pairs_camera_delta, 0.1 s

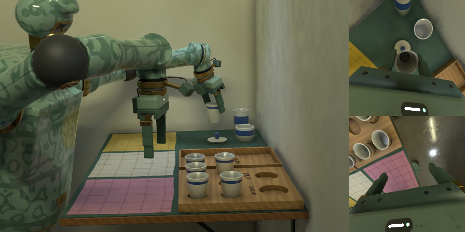R -43 67 1133, 4 98 21, -20 21 -96, 110. L 145 -28 1735, 32 86 40, 61 14 -78, 53. Base. Camera 467, -4 -98 -21

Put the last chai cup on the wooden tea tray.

R: position x=+0 y=+0 z=+0 | L: position x=-2 y=+7 z=-47 rotation rx=+0.3 ry=+7.3 rz=+1.6 grip=-2
